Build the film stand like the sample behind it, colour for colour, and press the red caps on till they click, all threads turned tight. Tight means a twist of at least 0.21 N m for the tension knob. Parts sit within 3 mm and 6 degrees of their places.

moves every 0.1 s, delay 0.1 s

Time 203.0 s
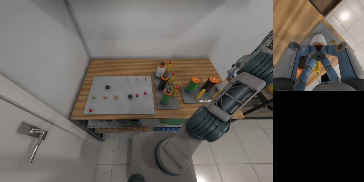C555 R659630370500600500499500400026t500478657i522500657m500522657r478500657e607564320 E502555

Ri484499493m501484493r514499494
Ri484499492m501484492r514499493
Rt500508496i488499494m501488494r511499495
R500500500500499500500t500503499i496500498m500496498r504500498
R500500500500498500500t500499500i501500500m500501500r499500500
R500500500500497500500t500497500i503500500m500503500r497500500
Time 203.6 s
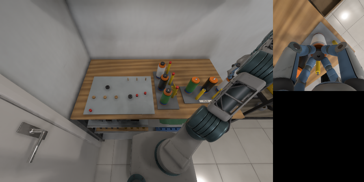C555 R659630371500600500499500400027t500477657i523500657m500523658r477500657e607564320 E502555

R500500500500494500500t500495500i505500500m500505500r495500500
R500500500500477500500t500493500i507500500m500507500r493500500
R499500500500457500500t500495500i505500500m500505500r495500500
R499500500500447500500
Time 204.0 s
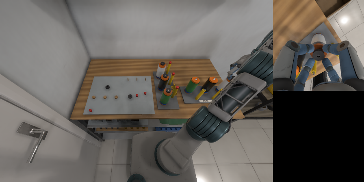C555 R659630371500600500523500403039t500471657i529500658m500529658r471500657e607564320 E502555

R500500500500445500500
R500500499500444500500e506502494
R500500500500444500500
R500500500500444500500
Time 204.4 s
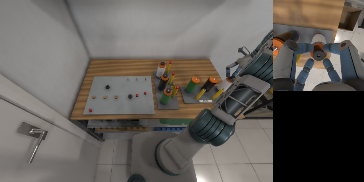C555 R659630370500600500586500449042t500470657i530500657m500531658r469500657e609565318 E502555

R500500500500445500500
R500500500500445500500
R500499500500445500500
R500500500500444500500
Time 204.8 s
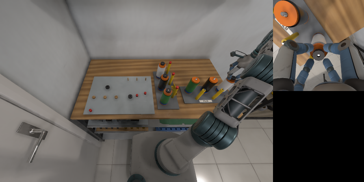C555 R659630371500600500596500527042t500470657i530500657m500531658r469500657e610565317 E502555

R500500500500444500500e506505495
R500500500500444500500
R500500500500445500500
R499500501500445500500
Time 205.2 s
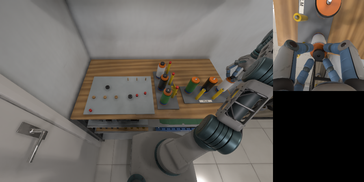C555 R659630371500600500555500583042t500470657i530500657m500531658r469500657e612567315 E502555

R500500500500445500500
R500500499500445500500
R500500499500445500500
R500499500500444500500
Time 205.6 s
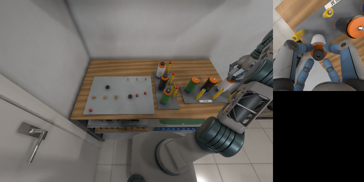C555 R659630370500600500478500598042t500470657i530500657m500531658r469500657e613568314 E502555

R500500500500444500500e504507498
R500501500500445500500
R499500501500445500500e505509497
R500499500500445500500
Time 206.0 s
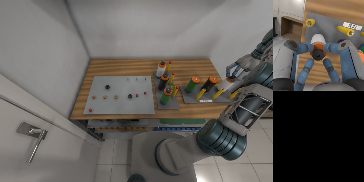C555 R659629371500600500414500551042t500470657i530500657m500531658r469500657e615571313 E502555

R500500500500445500500
R499501500500445500500
R500501499500445500500
R500500499500445500500
